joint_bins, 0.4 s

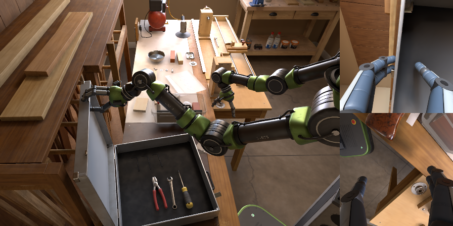R joints 0 39 37 0 -116 0, 600 -221 85, 0 0 -100, 100 0 0, 126, tips 0 -75 146, 12 74 147, -12 74 147. L joints 13 42 79 -29 -80 33, 798 528 510, 62 79 -1, -1 -1 -100, 41, tips 0 50 146, 12 -9 146, -12 -9 146. Torso joints 816. Camera 98 817 1108, 49 -53 -69, -73 -69 1

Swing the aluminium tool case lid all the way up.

128 128 128 128 128 128 255 128 128 128 128 128 128 128 128 128 128 128 128 128 128 128 39 128 127 128 128 130 128 128 130 128 128
